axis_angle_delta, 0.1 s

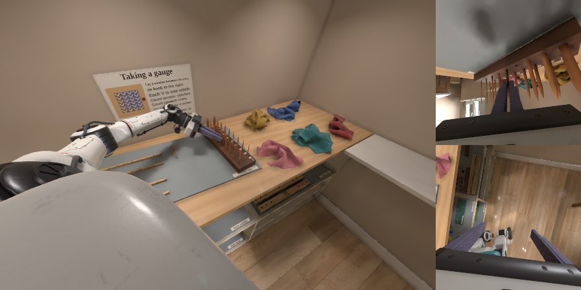R 274 -280 331, 15 3 -99, -29 -95 -8, 128. L 554 431 99, 54 -68 -50, 78 62 0, 7. Base. Head 42 41. Camera 132 57 545, 56 51 -66, 67 -74 0

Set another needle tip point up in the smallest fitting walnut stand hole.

right position: 0.0 0.0 0.0
left position: 0.0 0.0 -0.7; rotation: 0.00 0.00 1.00 0.5; gripper: 1.8
base: 0.0 0.0 0.0
head: -0.1 0.0
